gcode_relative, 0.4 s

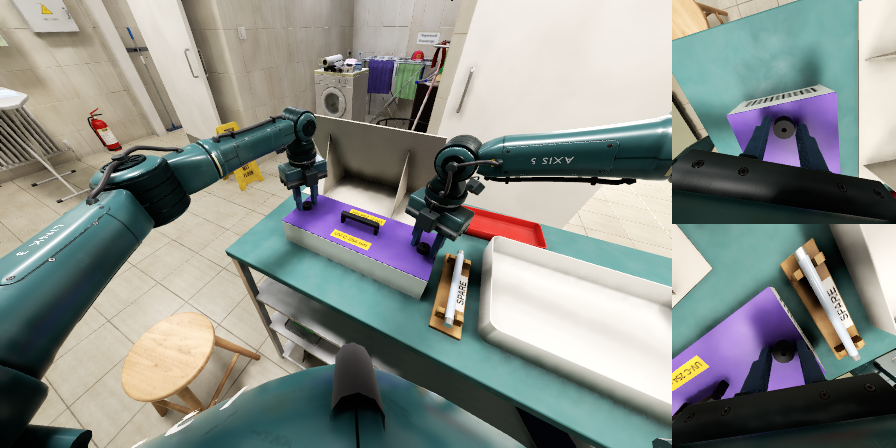R 463 -170 95, -1 0 -100, -73 -68 0, 35. L 605 118 96, 0 0 -100, 62 -79 0, 35. Base. Camera 113 5 466, 74 5 -67, 6 -100 0

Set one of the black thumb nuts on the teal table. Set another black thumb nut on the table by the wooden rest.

T1 G91 G1 X0.0 Y0.0 Z0.0 A0.0 B0.0 C-0.1 S21.3
T2 G91 G1 X0.0 Y0.0 Z0.0 A0.1 B-0.1 C-0.1 S21.3
